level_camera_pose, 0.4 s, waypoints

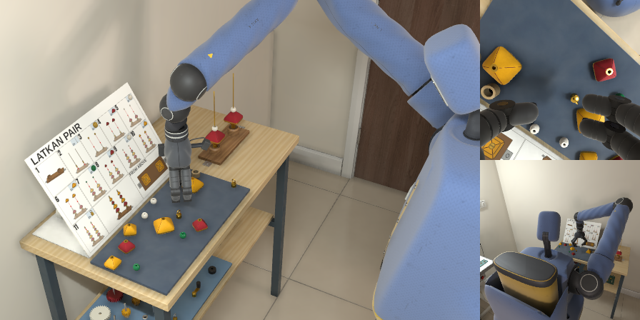R -155 1100 1328, 0 100 0, 14 0 -99, 47, tips 0 -36 159, 15 34 160, -15 34 160. Base. Camera 1945, 0 60 80, 100 -1 0
R461775582500600500514500401047t500500500i500500500m500500500 B500500500

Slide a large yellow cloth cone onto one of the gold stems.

R451781565499600500532500405048i500501500
